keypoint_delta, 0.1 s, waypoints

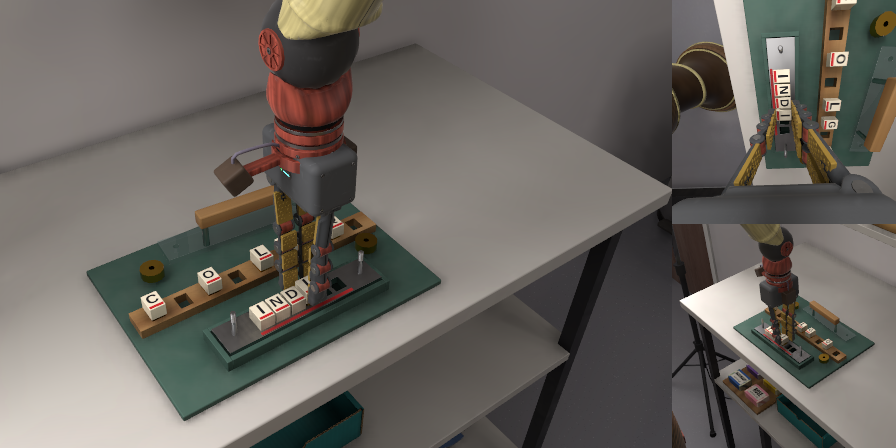R -13 540 561, 0 100 0, -59 0 81, 23. Camera 597, 2 64 77, 100 -3 0

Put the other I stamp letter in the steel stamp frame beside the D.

R500506500496500503501499496
